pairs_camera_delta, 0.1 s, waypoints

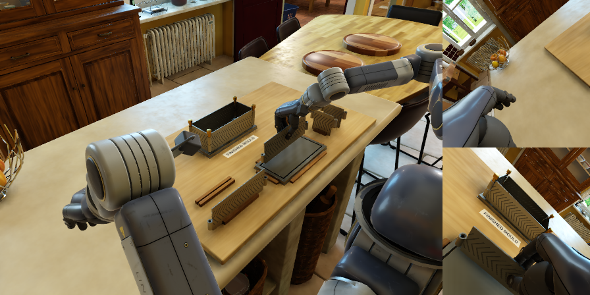R 202 -40 1020, 4 77 64, -77 -38 52, 0, tips 15 39 124, 21 54 125, 4 52 125, -12 51 121, -27 52 109. L -160 136 505, 1 80 59, 75 38 -54, 96, tips 15 12 123, 21 -106 124, 4 -106 125, -13 -107 122, -28 -104 102. Base. Camera 677, -1 -80 -60

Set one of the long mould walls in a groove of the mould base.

R: position x=+0 y=+0 z=+0 rotation rx=+0.0 ry=+0.1 rz=+0.0 thumb thumb_x=-1 thumb_y=+8 thumb_z=-3 index index_x=+0 index_y=-5 index_z=-2 middle middle_x=+0 middle_y=-2 middle_z=-2 ring ring_x=+0 ring_y=+0 ring_z=+0 little little_x=+0 little_y=+0 little_z=+0 | L: position x=+0 y=+1 z=+0 rotation rx=+0.0 ry=+0.0 rz=+0.0 | base forward=+0 left=+0 turn_left=+0.0
